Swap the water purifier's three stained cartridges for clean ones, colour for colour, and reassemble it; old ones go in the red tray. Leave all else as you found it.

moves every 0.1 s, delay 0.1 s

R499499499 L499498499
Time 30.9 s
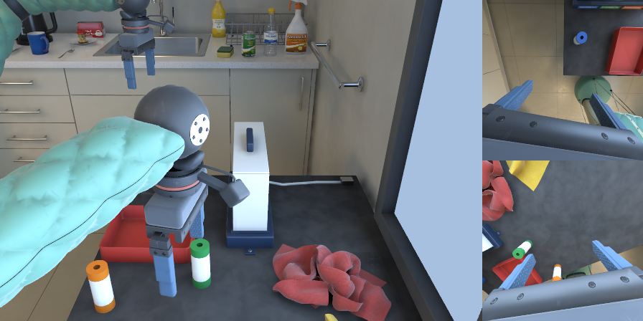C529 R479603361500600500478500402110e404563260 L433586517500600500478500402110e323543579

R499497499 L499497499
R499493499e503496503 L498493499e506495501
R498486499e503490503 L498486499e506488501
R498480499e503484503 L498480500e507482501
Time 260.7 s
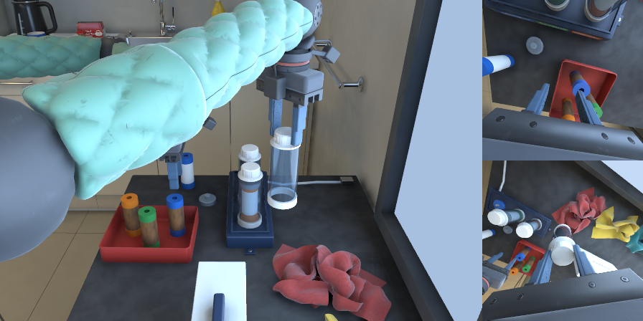C529 R519580417500600500567500425041e451535310 L461628457500600500500500400052e396579567

L500499553501500499503
L500499552
L500499548
L500499546
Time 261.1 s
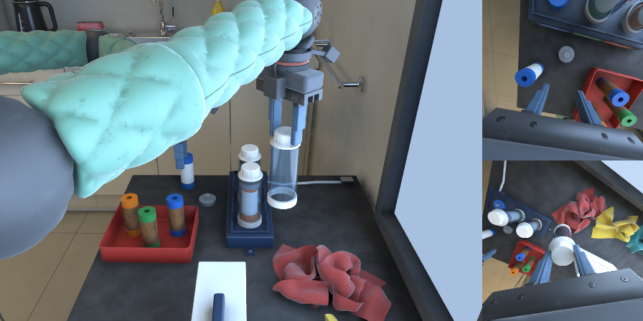C529 R519580417500600500567500425041e451535310 L462628482501600500499500400054e380576579

L500499536
L500498523
L500498512
L499498504
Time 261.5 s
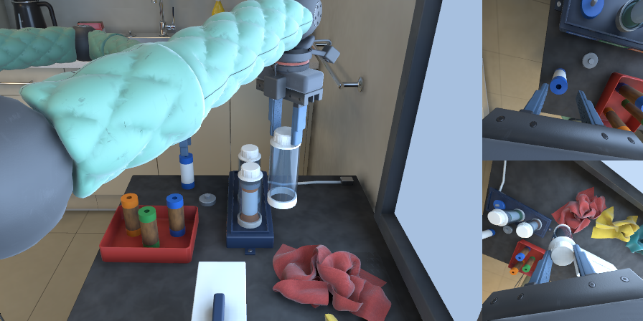C529 R519580417500600500567500425041e451535310 L462628499500600500499500400055e369574585

hold
hold
hold
L498504499500500501500e506501497
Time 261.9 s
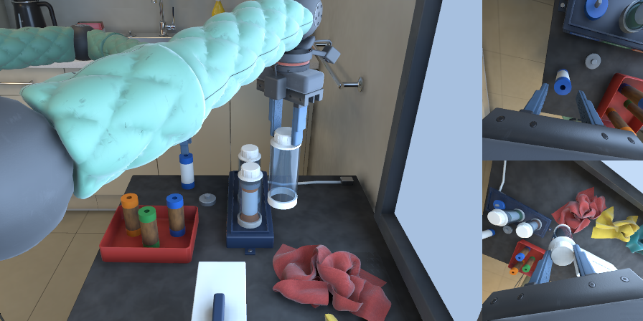C529 R520580417500600500567500425041e451535310 L462628500500600500499500400055e368574586

L498511498
L498519498
L498524499
L498522499
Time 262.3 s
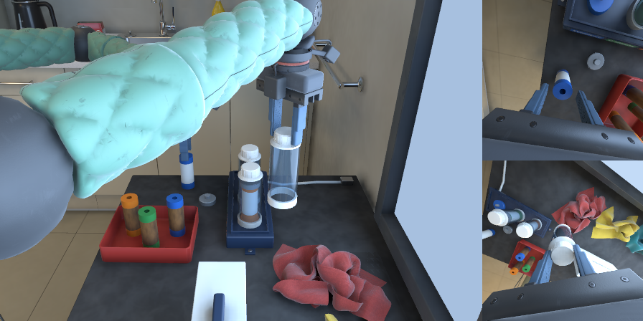C529 R520580417500600500567500425041e451535310 L462635500499600500500500400055e369575585

L498515499
L499506499
hold
hold
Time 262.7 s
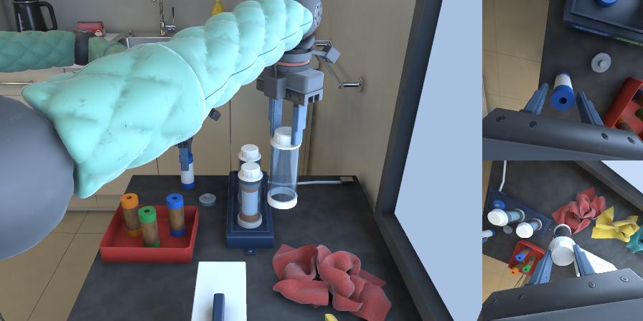C529 R519580417500600500567500425041e451535310 L462641500499600500499500400055e368578585

L499498499500500500478
hold
hold
hold
hold
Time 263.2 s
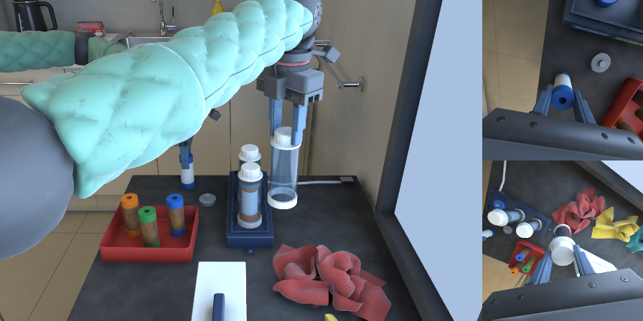C529 R520580417500600500567500425041e451535310 L462641500499600500499500400037e368578585

hold
L500495499500500500492
L500490499
L504484498
L510478497
L520475495e523495489
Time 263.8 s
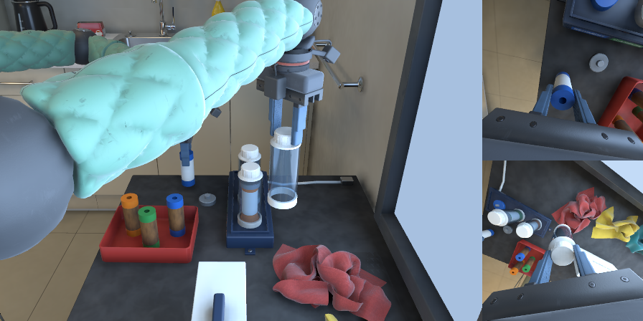C529 R519580417500600500567500425041e451535310 L462637500499600500499500400037e369577585

L532477493e530495485
L540478491
L542478491
L544479491
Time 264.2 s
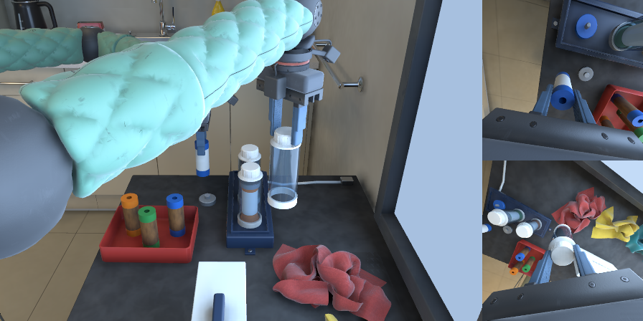C529 R520580417500600500567500425041e451535310 L475628498499600500499500400037e379574580

L545480491
L542486491e537498473
L538493492e533499474
L530498493e527503477
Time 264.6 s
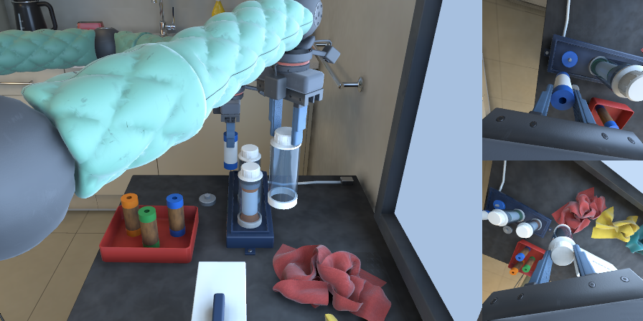C529 R520581417500600500567500425041e451535310 L495621494499600500500500400037e394573570

L519502495e519504483
L510502497
hold
hold
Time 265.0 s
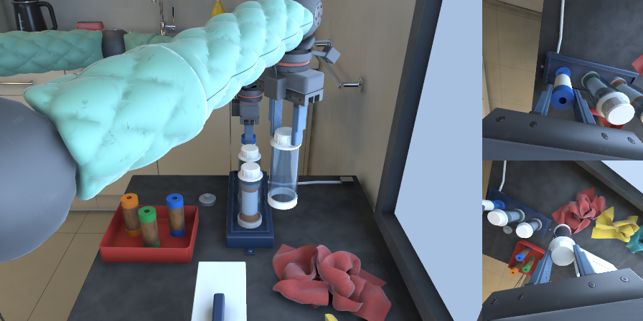C529 R520581417500600500567500425041e451535310 L505622492499600500499500400037e401573564

hold
L499498499
L499501499
L498505499
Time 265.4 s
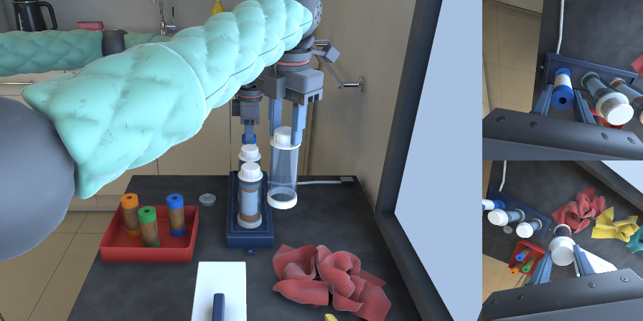C529 R519580417500600500567500425041e450535310 L505621492499600500499500400037e401573564

L498509499500500499500
L498511499
L498511499
L499510499
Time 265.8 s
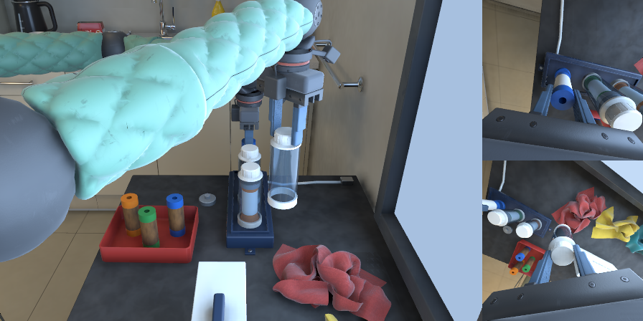C529 R520580417500600500567500425041e451535310 L505626492500600500499500400037e400575564

L499506499
hold
hold
L499500499500500500515
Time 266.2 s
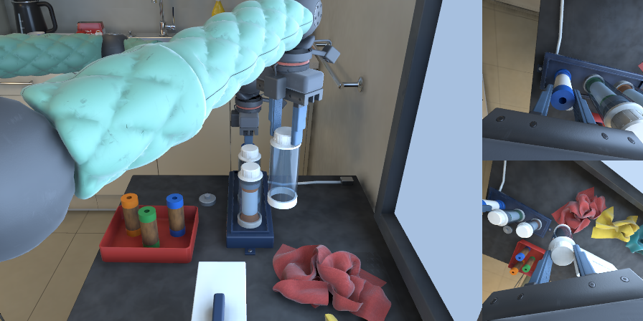C529 R519580417500600500567500425041e451535310 L505629492500600500499500400037e400576564

hold
hold
hold
L499494499
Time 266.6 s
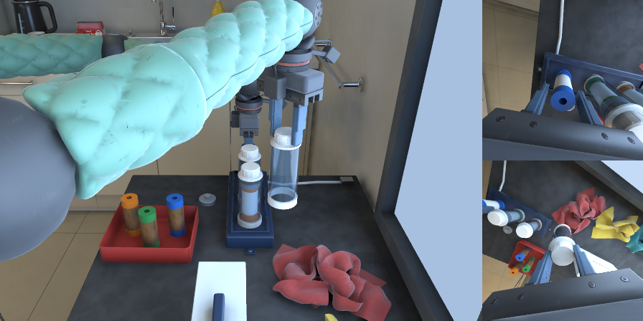C529 R520581417500600500567500425041e451535310 L505629492500600500499500400052e400576564

L499489499
L499481499
L499471499
L499464499e508486495
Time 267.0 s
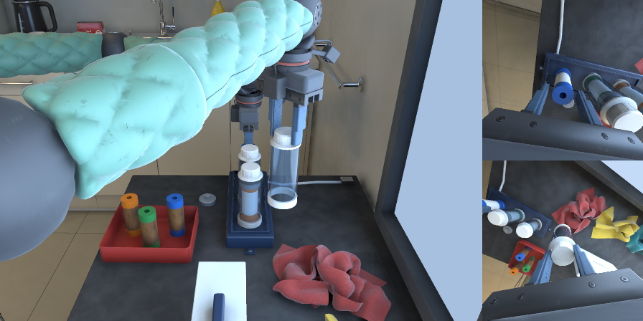C529 R520580417500600500567500425041e451535310 L505625492500600500499500400052e400575564

L498462498
L494466497
L489475494
L483486492500500500503
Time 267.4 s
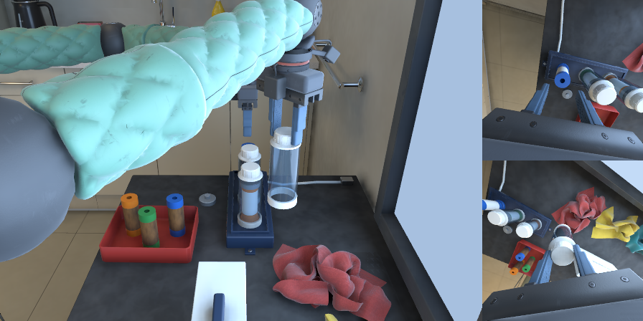C529 R519580417500600500567500425041e451535310 L503610492500600500499500400052e400568565

L477496489
L474510488500500500505
L473524487
L474534487e494515503
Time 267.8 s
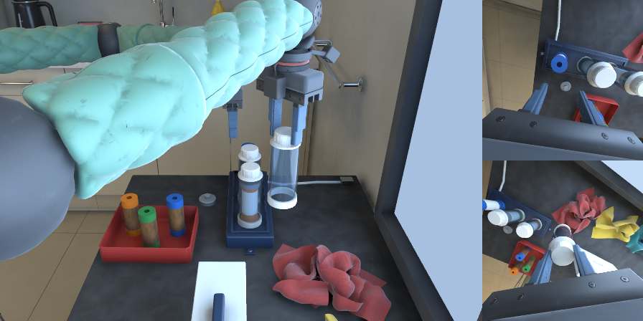C529 R519580417500600500567500425041e451535310 L493611487501600500499500400057e397569568

L476540488
L478542490500499500503
L479546491
L482543492
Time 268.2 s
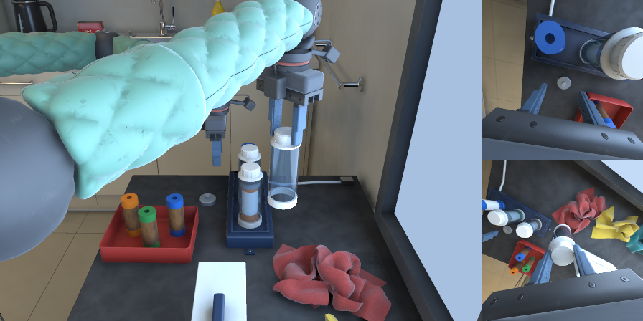C529 R520580417500600500567500425041e451535310 L483629483501600500500500400060e393576571

L486539493e499517497
L489530494
L493519496
L496509497
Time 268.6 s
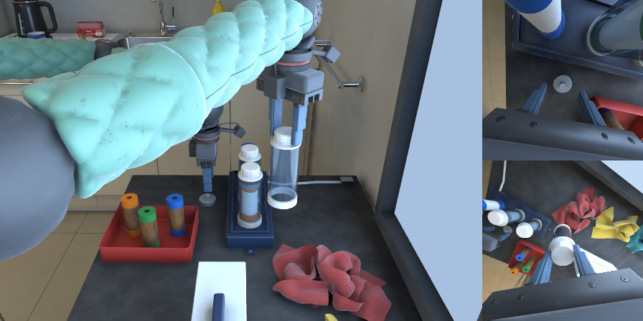C529 R520580417500600500567500425041e451535310 L478646480500600500500500400060e390583571

L498502498
hold
hold
L498503500
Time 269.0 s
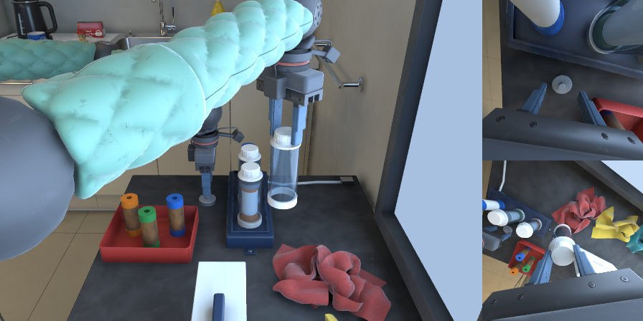C529 R519580417500600500567500425041e451535310 L478647480500600500500500400060e389584571

L498509500500500501500
L499516500
L499520500
L499517499
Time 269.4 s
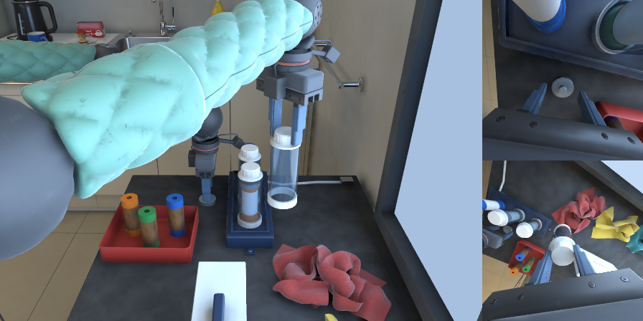C529 R520580417500600500567500425041e451535310 L477653480499600500500500400060e389586571

L499511498
L499506499
hold
L499498499
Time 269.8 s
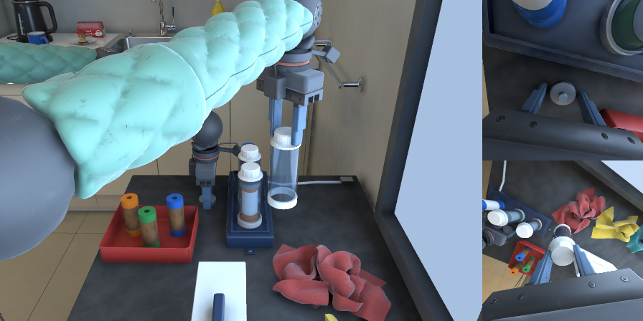C529 R520580417500600500567500425041e451535310 L477658481499600500500500400060e389589570

L499498499500501500460
L499498499500501500460
L499498499500500500460
L499498499500499500460
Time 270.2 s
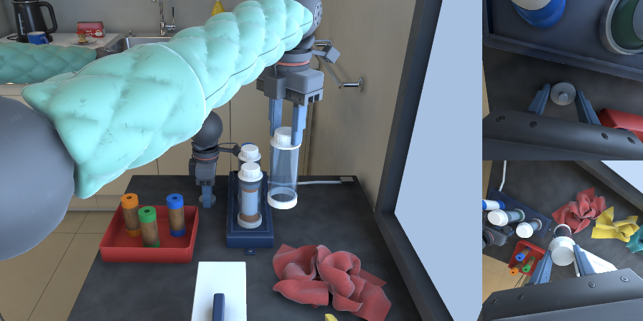C529 R520580417500600500567500425041e451535310 L477658480499600500499500400046e389589570

L499497499500500500490
L499492499500500500490
L500484499501500500490
L502472500e507490498
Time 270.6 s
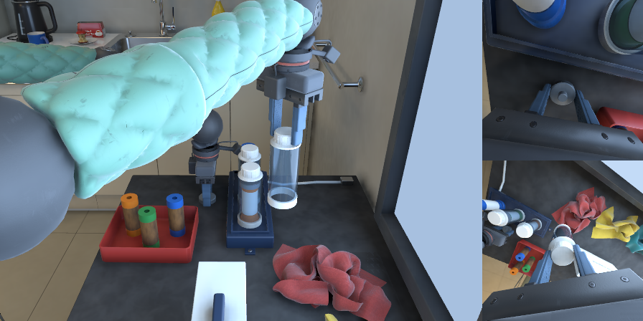C529 R520580417500600500567500425041e451535310 L477656481499600500500500400046e389588570

L505461501e508485498
L509453503e508484498
L512450505e510484496
L516450506500500500500e513482494
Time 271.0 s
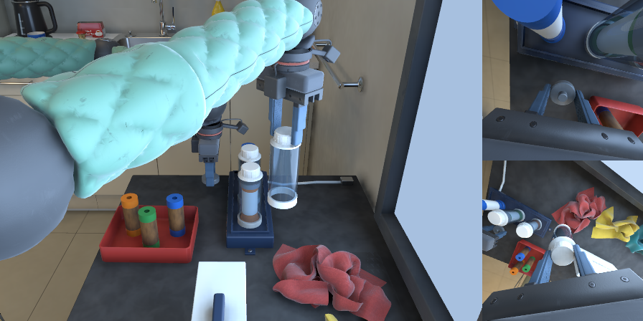C529 R519580417500600500567500425041e451535310 L480639482499600500500500400046e390582571

L520451507
L527456510
L531464513
L534474515
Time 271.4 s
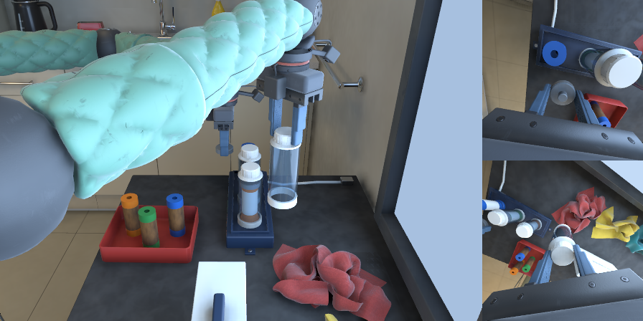C529 R520580417500600500567500425041e451535310 L491620486499600500500500400046e395574569

L534482514
L527489510
L516494506
L506497502
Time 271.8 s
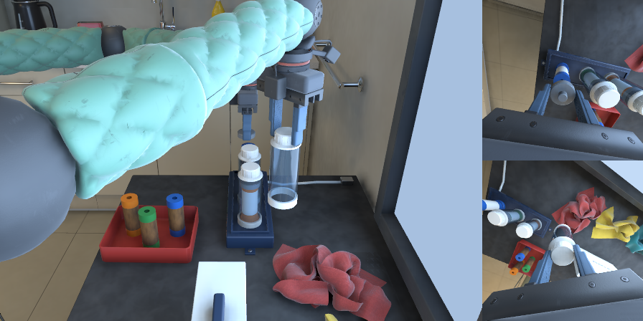C529 R520581417500600500567500425041e451535310 L504614491499600500500500400046e401570565

L500497500
hold
L499498499
L500500499
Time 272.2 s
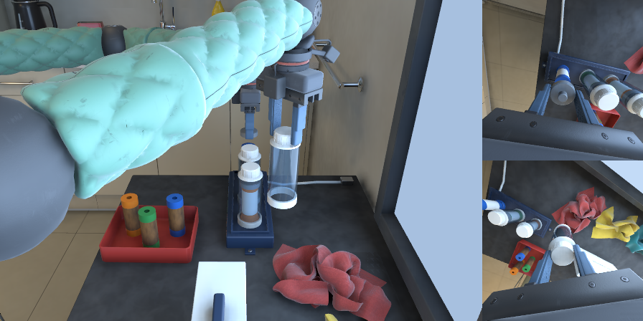C529 R519580417500600500567500425041e451535310 L505613492499600500500500400046e401570564

L499505499e505503495
L499510499e503506496
L499516499500500499500e504510495
L499520499e504511495
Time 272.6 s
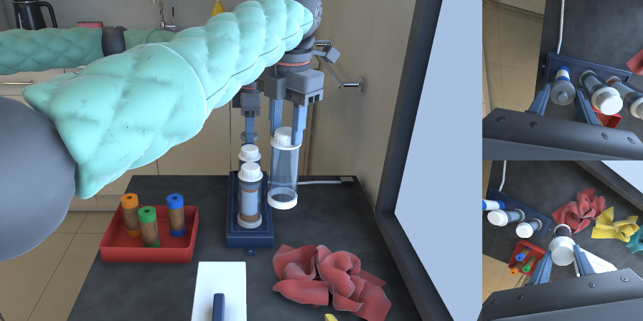C529 R520580417500600500567500425041e451535310 L505617492500600500500500400046e401571564

L499516499
L499509499
hold
hold
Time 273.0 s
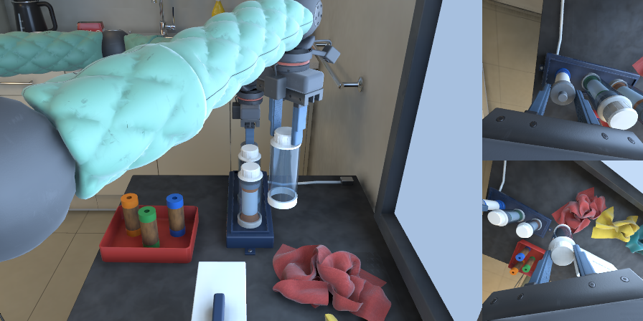C529 R520580417500600500567500425041e451535310 L505623492500600500500500400046e401573564

L499499499500500500514
hold
hold
hold
L499497499
